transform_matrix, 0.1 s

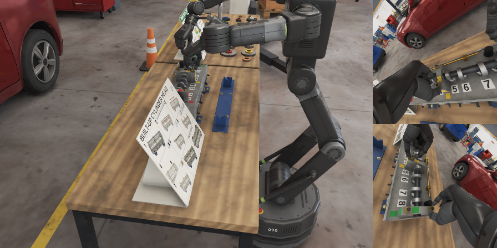R 532 -141 193, 0 0 -100, 47 88 0, 8, tips 15 30 124, 15 63 126, 6 44 72, -10 40 64, -22 40 58. L 462 52 193, 1 -1 -100, -95 -33 0, 8, tips 15 -31 124, 15 -63 125, 6 -43 74, -10 -40 66, -22 -40 59. Base. Camera 190 1529 860, 17 -82 -55, -98 -19 -1
right matrix: -0.880 0.474 0.001 0.532 0.474 0.880 0.000 -0.141 -0.001 0.001 -1.000 0.193; gripper: 0.008; thumb: 0.015 0.030 0.124; index: 0.015 0.063 0.126; middle: 0.006 0.044 0.072; ring: -0.010 0.040 0.064; little: -0.022 0.040 0.058
left matrix: 0.326 -0.945 0.005 0.462 -0.945 -0.326 -0.006 0.052 0.007 -0.003 -1.000 0.193; gripper: 0.008; thumb: 0.015 -0.031 0.124; index: 0.015 -0.063 0.125; middle: 0.006 -0.043 0.074; ring: -0.010 -0.040 0.066; little: -0.022 -0.040 0.059
base: 0.000 0.000 0.000

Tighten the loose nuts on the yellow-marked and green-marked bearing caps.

right matrix: -0.992 0.127 0.000 0.532 0.127 0.992 0.002 -0.142 0.001 0.001 -1.000 0.191; gripper: 0.009; thumb: 0.015 0.031 0.124; index: 0.016 0.063 0.125; middle: 0.006 0.045 0.073; ring: -0.010 0.039 0.066; little: -0.022 0.040 0.059
left matrix: 0.636 -0.771 -0.002 0.462 -0.771 -0.636 0.002 0.053 -0.002 0.000 -1.000 0.190; index: 0.016 -0.063 0.125; middle: 0.006 -0.044 0.073; ring: -0.010 -0.040 0.065; little: -0.021 -0.040 0.059
